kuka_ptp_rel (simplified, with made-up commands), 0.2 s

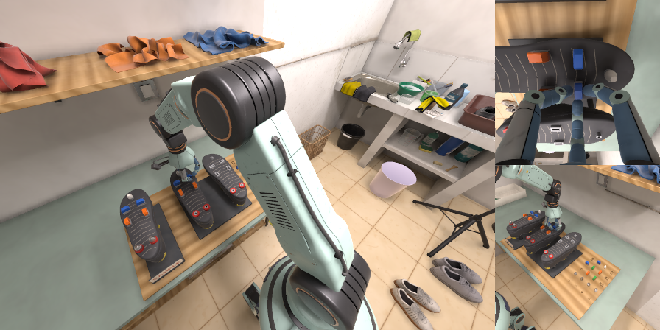R joints -11 28 91 -2 55 42, 515 102 176, 0 0 -100, 86 -51 0, 19, tips 0 -17 146, 16 10 146, -14 9 146. Torso joints 285. Base. Camera 35 163 714, 53 -40 -75, -60 -80 0

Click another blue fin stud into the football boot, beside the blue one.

PTP_REL {A1 -0.18, A2 -0.44, A3 -0.29, A4 -0.02, A5 0.73, A6 0.17}
GRIP(32.4)
SET_thumb({thumb_x 0.0, thumb_y -1.9, thumb_z -0.9})
SET_index({index_x 0.3, index_y -0.7, index_z -0.3})
